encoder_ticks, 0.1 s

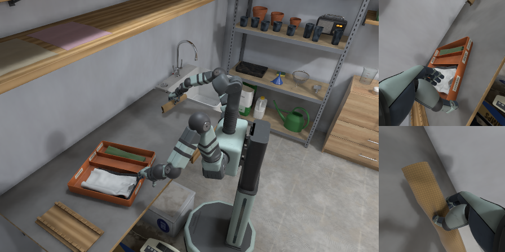R joints 149 45 3 94 30 -1 -44, 540 -480 930, -3 -17 -98, 98 -20 0, 12, tips 13 29 103, 17 54 105, 3 53 105, -11 50 102. L joints 168 3 -59 133 -57 -20 -57, 366 326 1018, 9 -5 -99, -88 47 -10, 60, tips 12 -3 104, 18 -75 105, 3 -76 105, -11 -76 102. Torso joints 665. Base. Camera -50 1082 2039, 22 -75 -62, -95 -30 3
3741,2563,2086,3115,2389,2032,1542,12,13,29,103,17,54,105,3,53,105,-11,50,102,3956,2083,1380,3566,1402,1818,1404,60,12,-3,104,18,-75,105,3,-76,105,-11,-76,102,665,0,0,2048

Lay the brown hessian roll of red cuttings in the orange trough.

3742,2563,2086,3116,2390,2032,1542,0,13,33,102,17,53,104,3,52,104,-11,50,102,3956,2083,1380,3566,1402,1818,1403,60,12,-3,104,18,-76,105,3,-76,105,-11,-76,102,665,0,0,2060
